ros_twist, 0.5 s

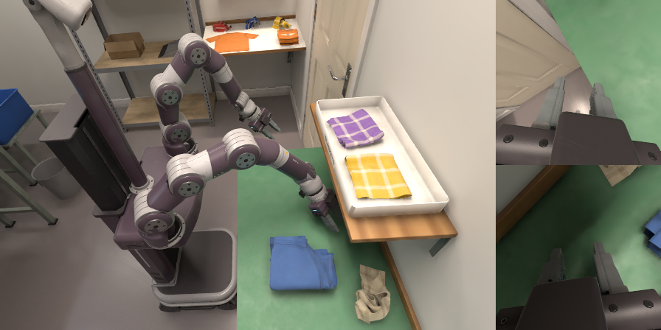R 632 -140 801, 52 -43 -74, -63 -77 0, 40. L 448 289 860, 62 -5 -78, -57 -72 -41, 36. Base. Camera 371 -630 1653, -4 68 -73, 100 -2 -7

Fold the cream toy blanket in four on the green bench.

right_twist: {linear: {x: 0.066, y: -0.116, z: -0.005}, angular: {x: 0.05, y: 0.04, z: -0.22}}
right_gripper: {position: 0.040}
left_twist: {linear: {x: 0.000, y: 0.000, z: 0.000}, angular: {x: 0.00, y: 0.00, z: 0.00}}
left_gripper: {position: 0.036}
cmd_vel: {linear: {x: 0.000, y: 0.000}, angular: {z: 0.000}}
